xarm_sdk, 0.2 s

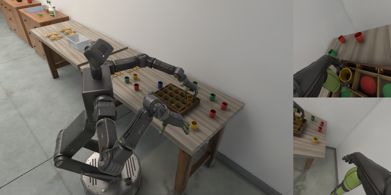R 349 -431 292, 0 0 -100, 100 0 0, 96, tips 15 -12 123, 21 106 124, 4 106 125, -13 107 122, -28 104 102. L 670 68 67, 1 0 -100, -97 25 -1, 35, tips 15 -18 125, 24 -71 126, 6 -67 124, -10 -42 58, -21 -41 52. Base. Camera 88 -1054 1012, 17 77 -62, 98 -22 0
right.set_servo_cartesian([349.4, -431.2, 291.6, -179.9, -0.1, 90.0])
right.set_gripper_position(850)
right.move_thumb(14.9, -12.0, 123.1)
right.move_index(21.1, 105.6, 124.2)
right.move_middle(3.9, 106.3, 125.3)
right.move_ring(-12.5, 106.7, 121.6)
right.move_little(-28.1, 104.4, 102.2)
left.set_servo_cartesian([670.2, 67.9, 67.4, -179.7, 0.1, -104.5])
left.set_gripper_position(314)
left.move_thumb(15.2, -18.5, 124.6)
left.move_index(23.7, -70.8, 125.7)
left.move_middle(6.2, -66.9, 124.4)
left.move_ring(-9.6, -41.8, 58.0)
left.move_little(-21.2, -41.5, 52.5)
base.move(0.0, 0.0, 0.0)

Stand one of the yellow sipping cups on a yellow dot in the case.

right.set_servo_cartesian([349.5, -431.0, 291.7, -179.9, -0.1, 90.0])
left.set_servo_cartesian([669.9, 68.0, 67.1, -179.8, 0.1, -104.5])
left.set_gripper_position(311)
left.move_thumb(15.2, -17.5, 124.6)
left.move_index(23.7, -71.8, 125.7)
left.move_middle(6.2, -67.9, 124.4)
left.move_ring(-9.7, -41.9, 57.9)
left.move_little(-20.9, -41.6, 52.6)
